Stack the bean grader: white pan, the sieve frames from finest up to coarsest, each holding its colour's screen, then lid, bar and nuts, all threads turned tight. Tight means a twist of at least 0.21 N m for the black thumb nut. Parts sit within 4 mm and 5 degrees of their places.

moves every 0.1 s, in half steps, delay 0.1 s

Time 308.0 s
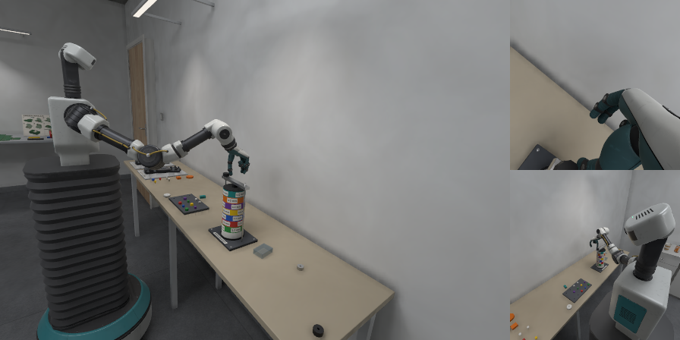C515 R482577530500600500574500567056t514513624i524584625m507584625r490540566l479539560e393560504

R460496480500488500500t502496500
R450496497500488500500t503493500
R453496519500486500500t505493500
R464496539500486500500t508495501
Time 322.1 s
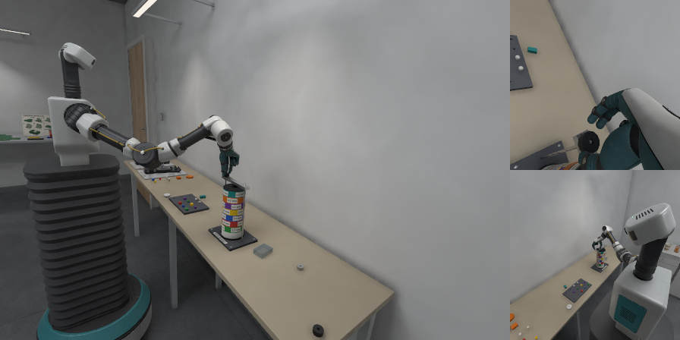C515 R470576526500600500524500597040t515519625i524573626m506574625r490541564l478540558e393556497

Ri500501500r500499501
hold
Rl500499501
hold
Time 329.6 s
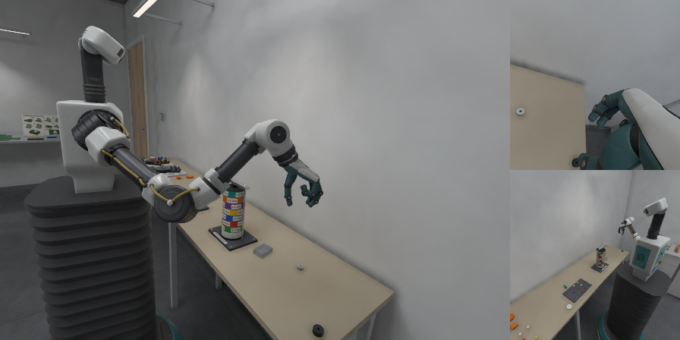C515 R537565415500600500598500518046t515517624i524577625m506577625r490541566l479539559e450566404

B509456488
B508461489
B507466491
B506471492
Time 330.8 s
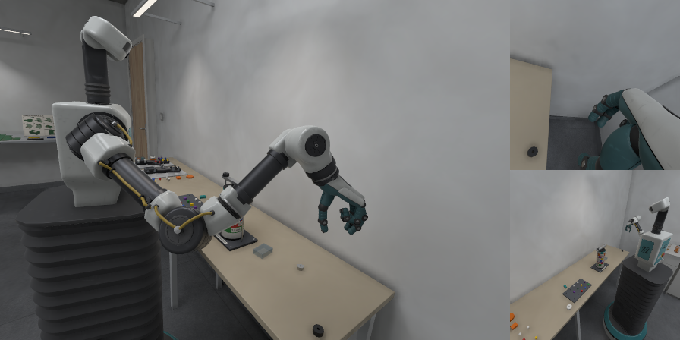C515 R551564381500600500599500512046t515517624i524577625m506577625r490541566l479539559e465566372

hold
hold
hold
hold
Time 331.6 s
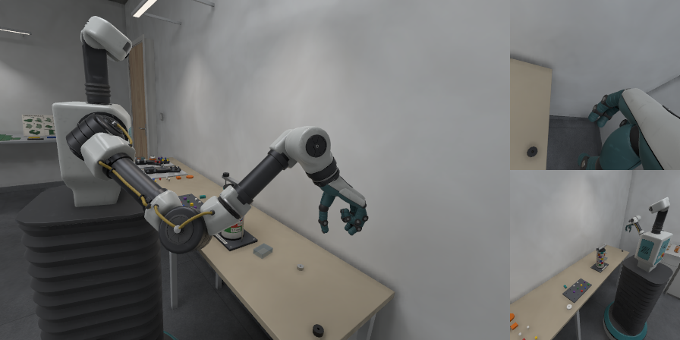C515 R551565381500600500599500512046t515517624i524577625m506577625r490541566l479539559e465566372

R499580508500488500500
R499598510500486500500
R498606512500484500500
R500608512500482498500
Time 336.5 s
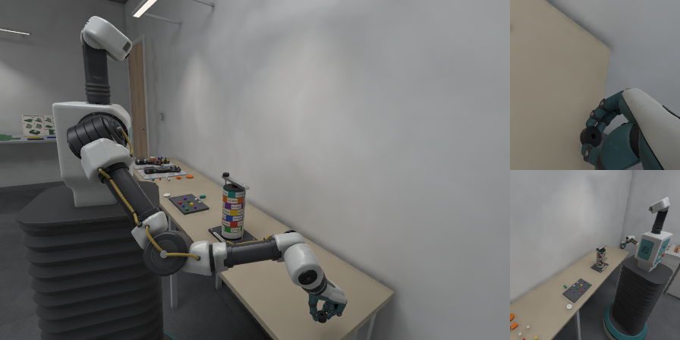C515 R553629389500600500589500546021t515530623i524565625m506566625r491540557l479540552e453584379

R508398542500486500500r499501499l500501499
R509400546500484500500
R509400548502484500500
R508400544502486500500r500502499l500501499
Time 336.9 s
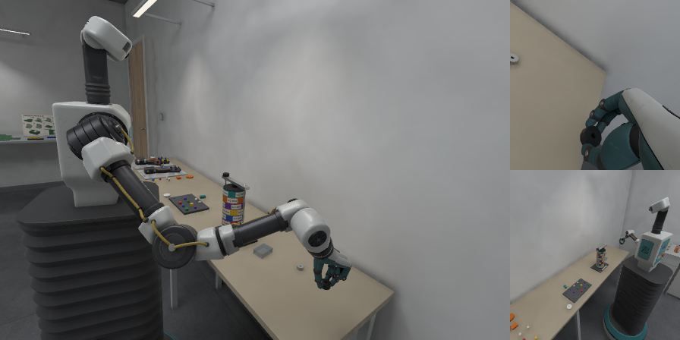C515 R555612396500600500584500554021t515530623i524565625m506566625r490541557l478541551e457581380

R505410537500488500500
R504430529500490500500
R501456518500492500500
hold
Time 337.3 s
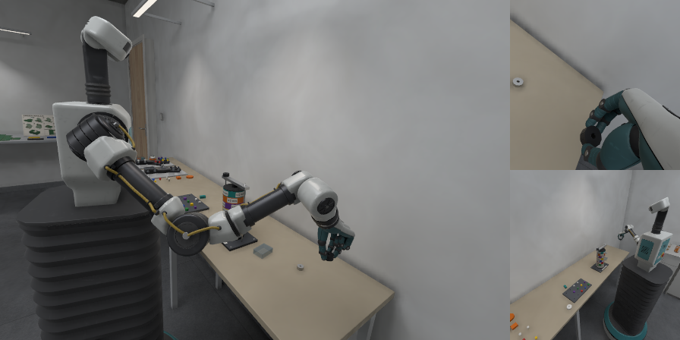C515 R557596403500600500580500561021t515530623i524565625m506566625r490543556l478542551e464575385

R498494502
hold
hold
hold
B496504503
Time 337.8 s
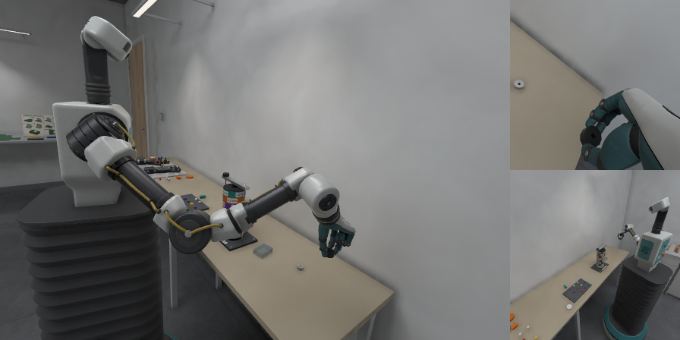C515 R557595403500600500579500561021t515530623i524565625m506566625r490543556l478542551e465574386

B489511509
B482520516
B475527522
R489490506 B468533526
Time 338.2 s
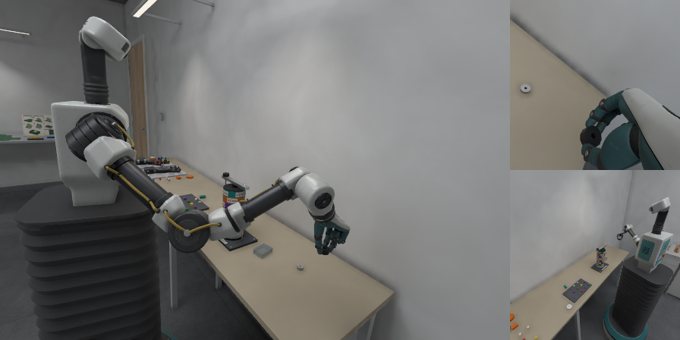C515 R554595410500600500577500563021t515530623i524565625m506566625r490543556l478542551e460574390

B464536530
B461539532
B460541534
B460541534
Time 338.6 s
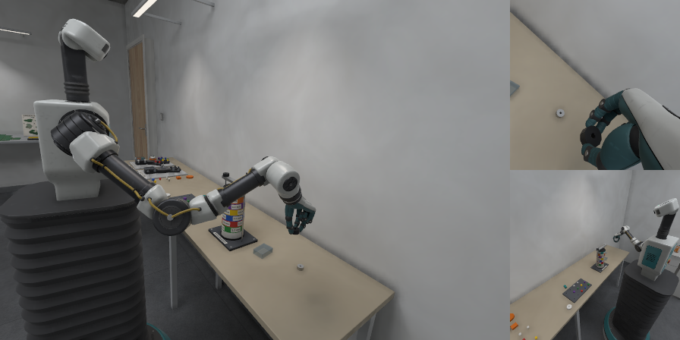C515 R532594438500600500571500571021t515530623i524565625m506566625r490543556l478542551e441574411

B462539533
B466535529
B470531525
B476525520
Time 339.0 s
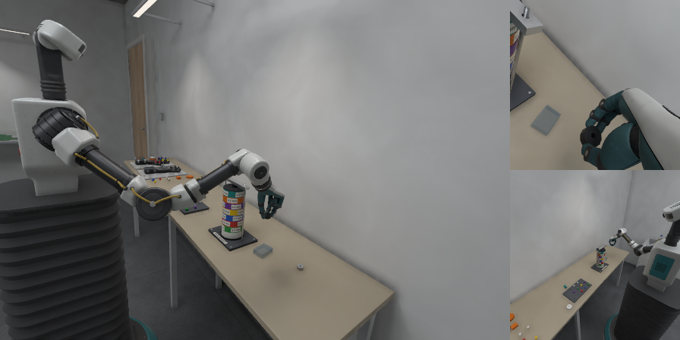C515 R513594459500600500564500577021t515530623i524565625m506566625r490543556l478542551e427574422

B483517515
Rt501521493i498488496 B491509508
hold
hold
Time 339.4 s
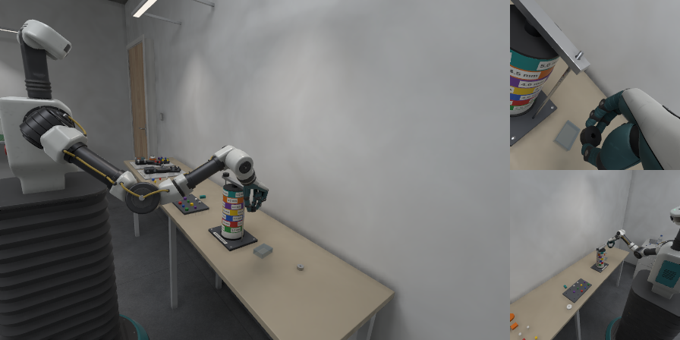C515 R502594470501600500561500580021t515530624i524564625m506566625r490543556l478542551e418574429

hold
hold
hold
hold
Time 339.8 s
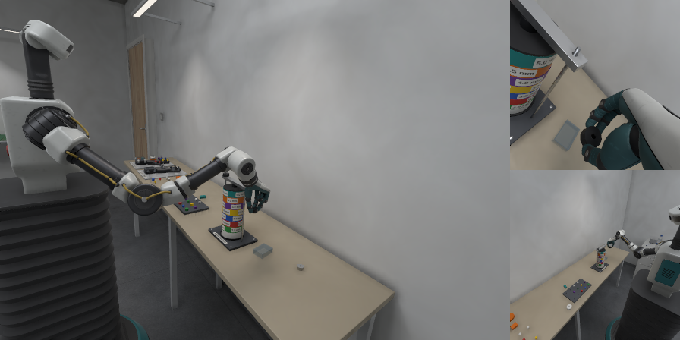C515 R503595470500600500561500580021t514529624i524564625m506566625r490543556l478542551e418574429

hold
hold
hold
hold
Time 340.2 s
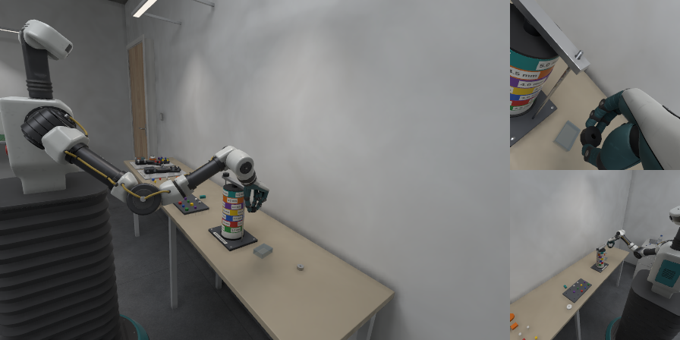C515 R503594470500600500561500580021t514529624i524564625m506566625r490543556l478542551e418574429

R495476509500496500500
R491454521500494500500
R491430533500490500500
R490418539500486500500
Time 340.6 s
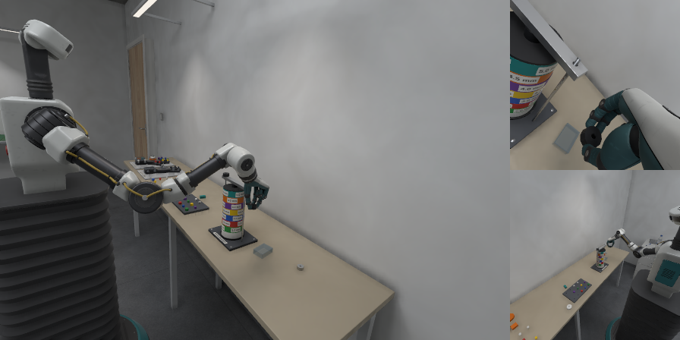C515 R502589472500600500558500581021t514529624i524564625m506566625r490543556l478542551e420571433

R488414543500486500500
R483424544500486500500
R479438545500486500500
R473452549500486500500
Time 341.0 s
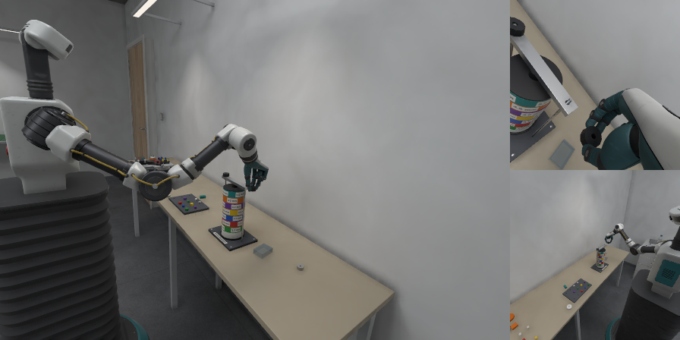C515 R500575480500600500551500586021t514529624i524564625m506566625r490543556l478542551e423565440

R468466552500486500500
R468478550500488500500
R475496535500492500500
R483512522500496500500
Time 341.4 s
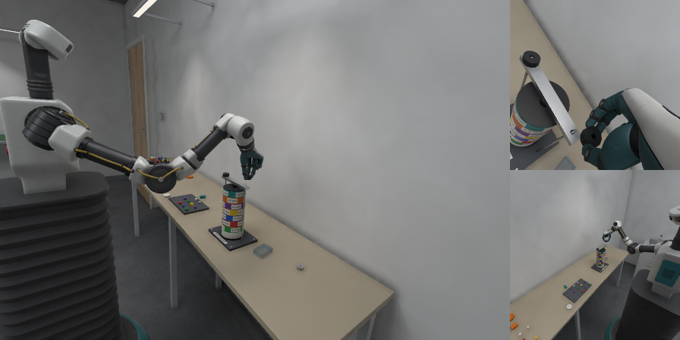C515 R495568491500600500541500591021t514529624i524564625m506566625r490543556l478542551e423562449

R491522509500498500500
R495522503
R496514499
Rt503522492
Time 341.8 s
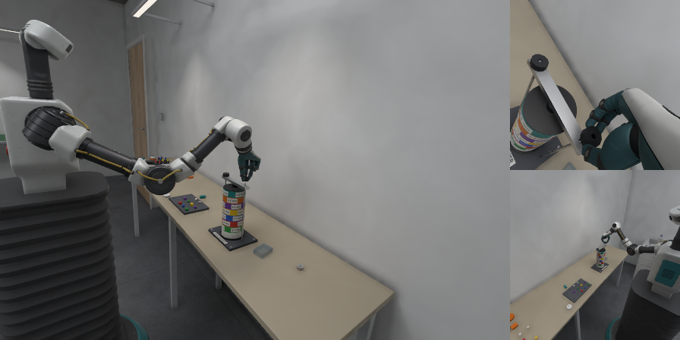C515 R493572493500600500540500592021t514529624i524564625m506566625r490543556l478542551e422565449

hold
hold
hold
R498498502
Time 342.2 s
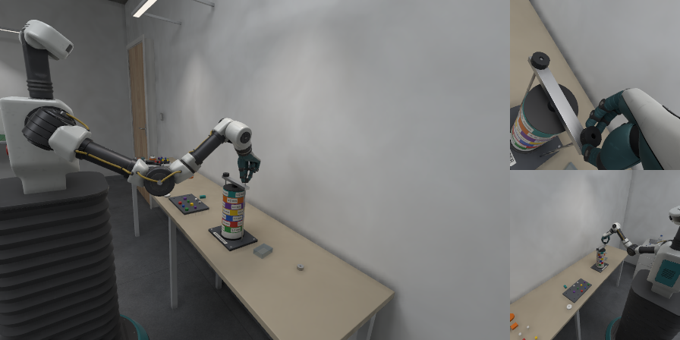C515 R493573493500600500540500592021t515530624i524564625m506566625r490543556l478542551e421565449

R498500502
R498504502
R498506502
R496508499
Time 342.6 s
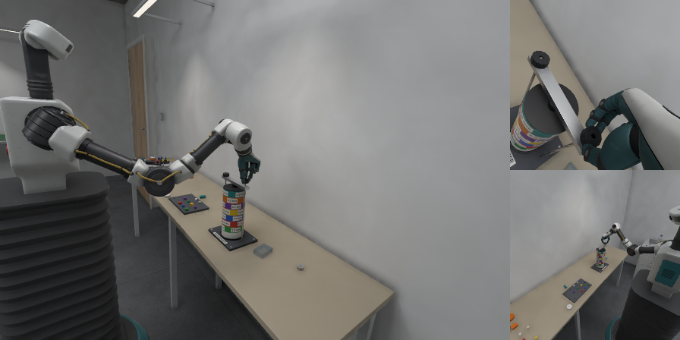C515 R493574493500600500540500592021t515530624i524564625m506566625r490543556l478542551e421565449

R496508499
R496508499
R498506502
hold
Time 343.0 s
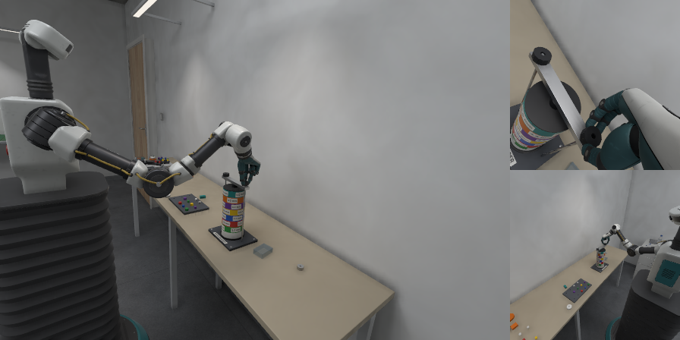C515 R493576493500600500540500592021t515530624i524564625m506566625r490543556l478542551e421567449

hold
R496498501500522500500
R496498501500548500500
R496498499500574500500
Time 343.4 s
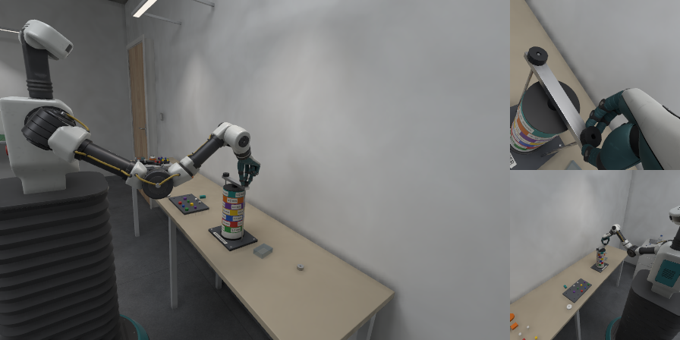C515 R493576493500600500554500584021t515529624i524564625m506565625r490543556l478542551e419570449

R498498500498590500500
R498498500498606500500
R498498500498614500500
R498498500498616500500
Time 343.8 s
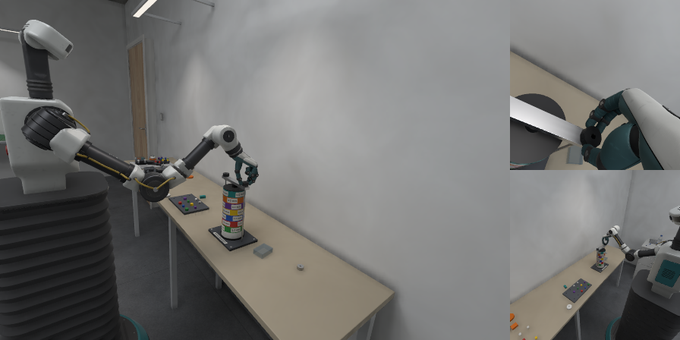C515 R493576493500600500592500538021t515529624i524564625m506565625r490543556l478542551e413574457

R496498499498614500500
R496498499498600500500
R496498497498578500500
R496496497498548500500
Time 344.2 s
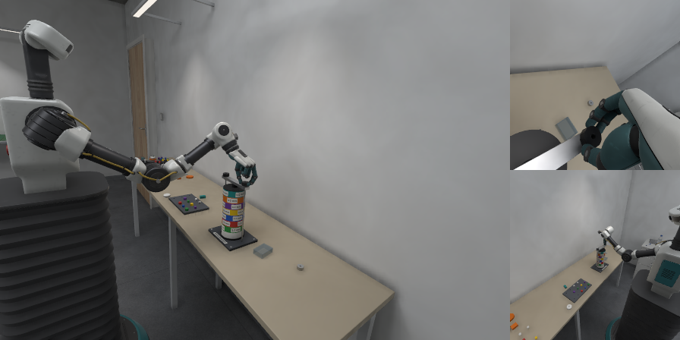C515 R494577494500600500594500465021t515529624i524564625m506565625r490543556l478542551e408570472

hold
hold
hold
R496498497500494500500t501511497i499494498m500494498
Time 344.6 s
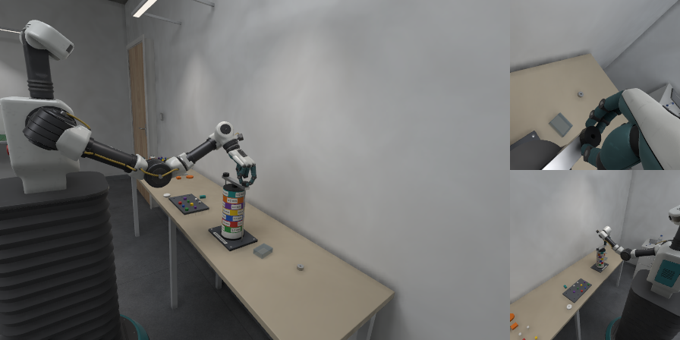C515 R494577493500600500588500452021t515529624i524564625m506565625r490543556l478542551e408567475

R496498497500490500500t499500500i500499500m500499500
R496498497500486500500t500498500i500502500m500502500
R496498499500480500500t499496500i500504500m500504500
R496498499500472500500t499490500i500511500m500511500r500499502l500499501
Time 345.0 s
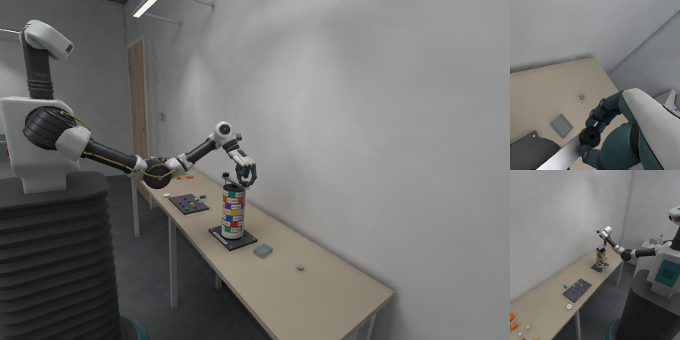C515 R493577493500600500592500460026t516526624i525567625m506567625r490543556l478542551e408568473

R500496500500466500500t499481500i500520500m500516500r500497503l501497503
R516496498500472500500t499486500i499515500r500498506l500499504
R533498499500482500500t500492500i499507500r500499504l500499503
R537498511500488500500t500499500l500499506
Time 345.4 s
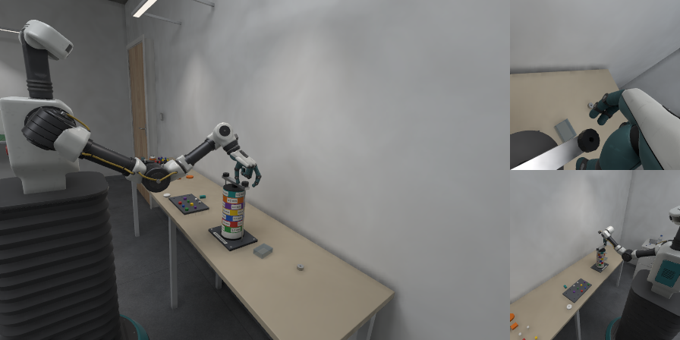C515 R496577493500600499597500476058t515510624i524584625m506582625r490540560l478540554e409570471

R537498526500490500500r500501504
R538496520502490498500l501500504
R540496502502490498500t502508500r500500502
R533496479500490498500t501509500r500500502
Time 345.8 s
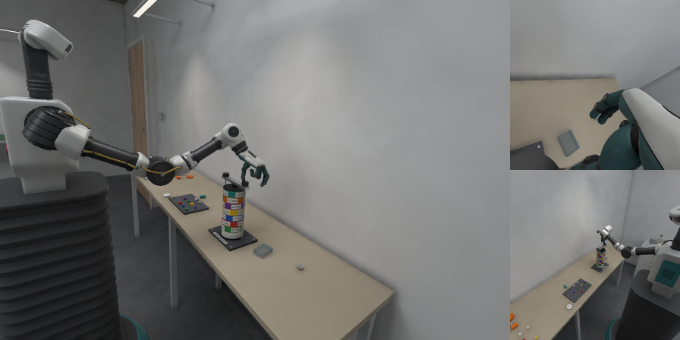C515 R505577496499600500599501485064t517505624i524583625m506583625r490541565l479539559e414562471

R519496464500490498500t498509500r500499501
R494496459500490498500r500499501
R473496464500490500500t494502500
R458496484500490500500t494498500
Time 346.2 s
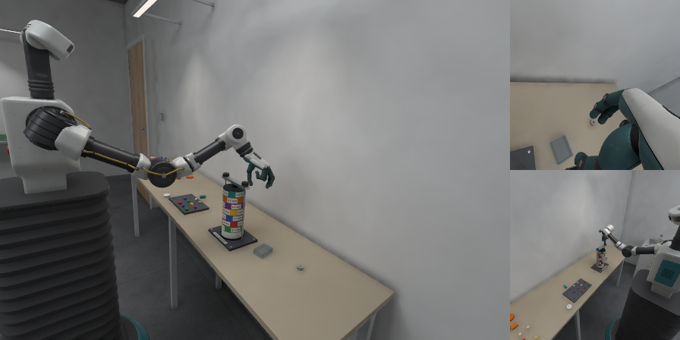C515 R507577490500600500600500491051t518517624i524583625m506583625r490540566l479539560e416563466

R453498505500490500500t495494501
R461498531498488500500t498493501
R475498545498488500500t500492501
R499496550500490500500t505493500
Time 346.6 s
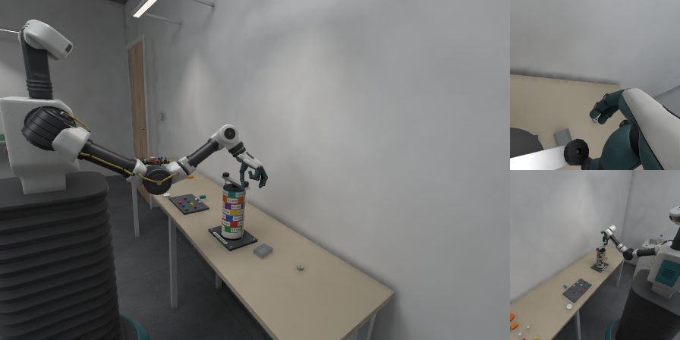C515 R500577491500600499600500498056t507513624i524583625m506583625r490540566l479539560e412570465

R520496543502490500500t509498501
R535496525502490500500t510503501
R542496502500492500500t507508501
R534496477500492498500t504509500
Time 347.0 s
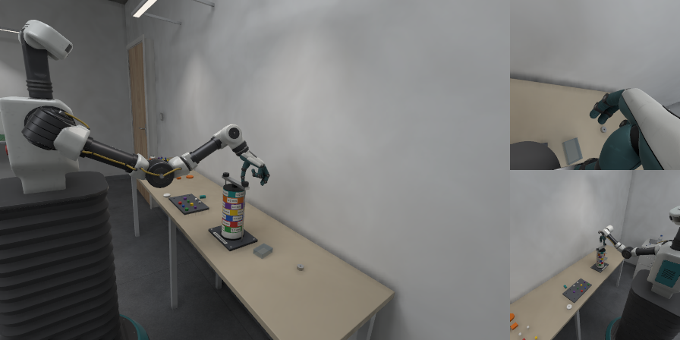C515 R505577499499600500600501507064t518505625i524583625m506583625r490540566l479539560e415563469

R518494462500490498500t500508500
R494494459500490498500t496506499
R473496464500490500500t493501500
R458498482500488500500t492496500
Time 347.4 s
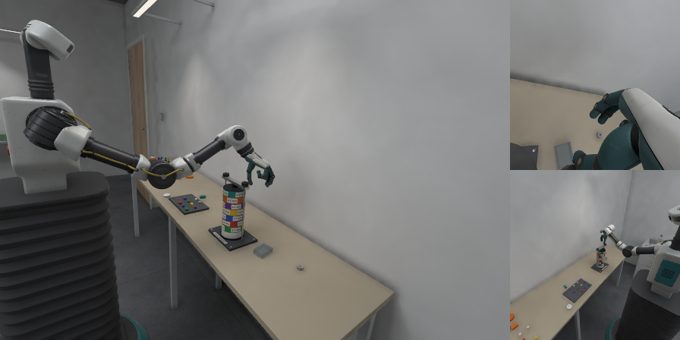C515 R507577493500600500599500512050t521519624i524583625m506583625r490540566l479539560e416564465

R451498503500488500500t494491500
R459498528500490500500t498488500
R473498547500490500500t501488500
R496498552500490500500t505491501
